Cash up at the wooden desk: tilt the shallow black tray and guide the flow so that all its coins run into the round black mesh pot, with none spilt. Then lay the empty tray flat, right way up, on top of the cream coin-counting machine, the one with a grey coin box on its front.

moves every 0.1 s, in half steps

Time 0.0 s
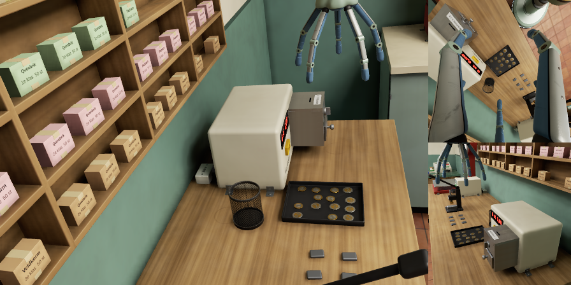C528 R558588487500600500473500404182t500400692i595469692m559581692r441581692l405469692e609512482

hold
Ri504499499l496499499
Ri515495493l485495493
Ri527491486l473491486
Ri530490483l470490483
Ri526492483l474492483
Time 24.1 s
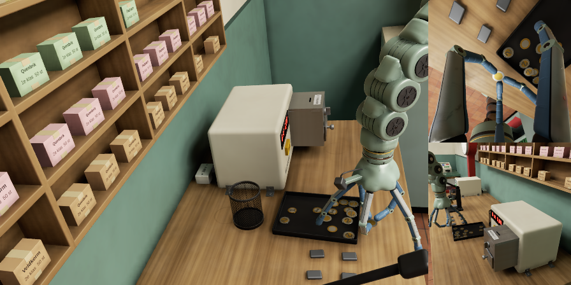C528 R561668434496600502554500584020t500482666i609465686m508511665r491513665l392465686e599551441

R460474530499482498500r502495497
R447484537499476498500r502495497
R439494538499472498500r502495497
R441498541499468498500m499498499r501495498
R441500541499466498500m499498499r501495497
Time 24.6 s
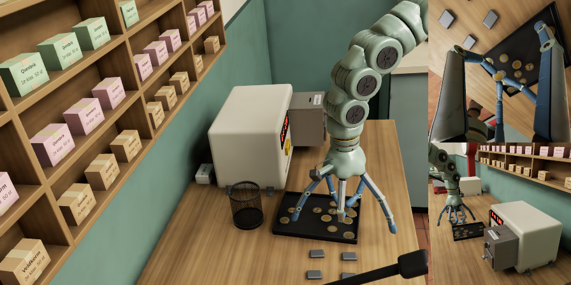C528 R547665444498600501531500595020t500482666i609465686m508511666r491513665l392465686e591554451

R438500540499468498500r501495497
R442502539499468498500r501495497
R442502539499470498500r501495498
R445508535500476500500r501495498
R452512531500480500500r501495498
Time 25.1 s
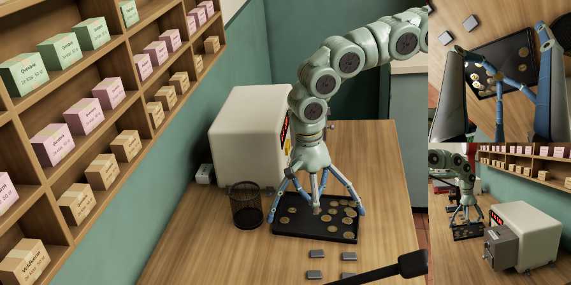C528 R532666454500600500505500600020t500482666i609465686m508511666r491513665l392465686e581568461

R471510519500488500500r501495498
Rr501495498
R500502500r501495498
Rr501494498
Rr501494498
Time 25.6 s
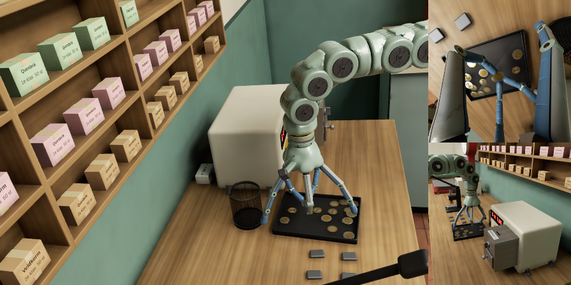C528 R529667455500600500502500600020t500482666i609465686m508511666r491513665l392465686e579575463

R502500499r501494498
Rr501494498
R502500499500498500500r501494497
Rr501494497
Rt500504498m499498499r501495497l499500500
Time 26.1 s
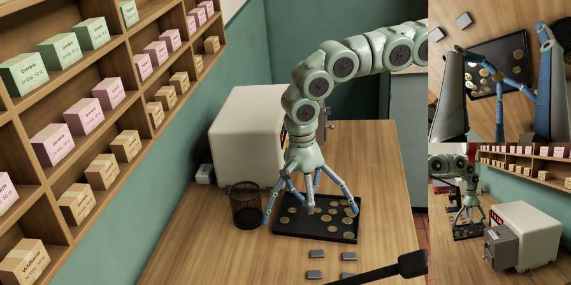C528 R530667455500600500501500600020t500482666i609465686m508511666r491513665l391465686e579574462

Rt500503498i503499498m500499500r501496498l496499499
Ri506498497m500499500r501496498l494498497
Ri503499498l496499498
Ri505498497m499499499l495498497
Ri505498497r502498499l495498497
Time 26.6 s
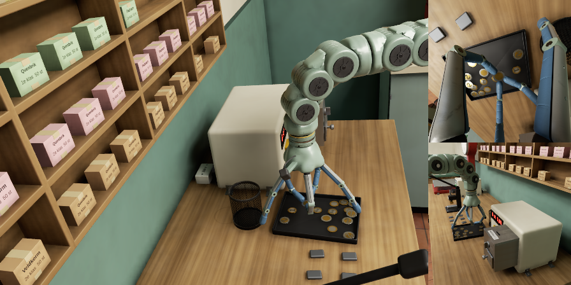C528 R530667455500600500501500600020t500482665i614463683m509512666r491513665l385463683e579574462

Rl495498497
Ri505498497l496499497
Rl496499498
Rl497499498
hold
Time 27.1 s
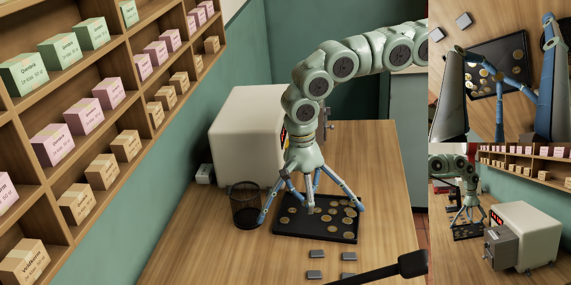C528 R530667455500600500501500600020t500482665i621461679m509512666r491513665l378460679e579574462

hold
hold
hold
hold
hold
